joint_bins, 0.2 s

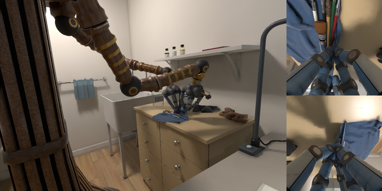R joints -37 30 52 87 -2 -111 -146, 697 -122 222, 0 37 -93, -70 66 26, 5, tips 0 -9 181, 8 3 183, 0 16 181, -11 2 184. L joints 28 64 -101 79 80 -57 -85, 702 -19 194, -1 -38 -93, 71 65 -27, 3, tips 0 10 181, 12 -2 184, 1 -12 185, -12 -1 184. Torso joints 463. Base. Camera 0 -781 494, 48 86 -18, 86 -50 -7

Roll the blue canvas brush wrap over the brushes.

128 128 128 128 128 128 128 0 128 128 128 128 128 128 128 128 128 128 128 128 128 128 128 128 128 127 129 0 128 128 128 128 128 128 128 128 128 128 128 128 128 128 128 128
